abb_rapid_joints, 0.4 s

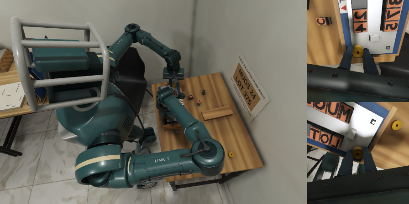R joints 98 11 -103 117 -89 76 72, 305 16 90, 1 0 -100, 53 -85 0, 23. L joints 83 56 -89 119 85 -88 -50, 393 219 89, 0 0 -100, -92 38 0, 24. Torso joints 378. Base. Camera 246 -364 856, 0 55 -84, 97 -22 -14
T_ROB_R: MoveAbsJ [97.7,11.3,-103.4,116.5,-88.7,76.2,72.5], vmax, fine, tool0;
T_ROB_R: g_MoveTo 23.4;
T_ROB_L: MoveAbsJ [83.0,56.3,-88.7,118.5,84.7,-87.9,-50.1], vmax, fine, tool0;
T_ROB_L: g_MoveTo 23.6;
Set_torso [377.6];
Set_base [0.0,0.0,0.0];

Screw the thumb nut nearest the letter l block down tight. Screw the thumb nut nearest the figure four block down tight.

T_ROB_R: MoveAbsJ [98.6,11.0,-104.2,116.6,-88.6,74.9,128.5], vmax, fine, tool0;
T_ROB_R: g_MoveTo 13.9;
T_ROB_L: MoveAbsJ [84.2,56.5,-90.2,118.7,84.9,-87.2,-105.8], vmax, fine, tool0;
T_ROB_L: g_MoveTo 15.4;
Set_base [0.1,0.0,0.0];
